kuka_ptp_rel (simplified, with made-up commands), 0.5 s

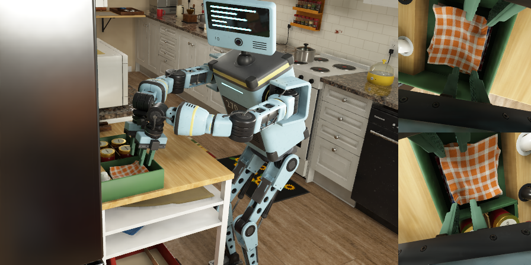R joints 117 -13 -96 32 -87 76 135, 657 63 95, 19 10 -98, 98 -2 19, 22. L joints 111 25 -82 67 82 -82 -50, 661 162 96, 19 -11 -98, -98 2 -19, 22. Torso joints 424. Base. Camera 1272 1507 848, -49 -78 -39, -86 51 6

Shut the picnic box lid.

R: PTP_REL {A1 0.45, A2 -0.10, A3 0.23, A4 -0.33, A5 0.18, A6 0.46, A7 -0.25}
L: PTP_REL {A1 0.40, A2 0.03, A3 0.31, A4 0.05, A5 0.14, A6 -0.58, A7 -0.01}
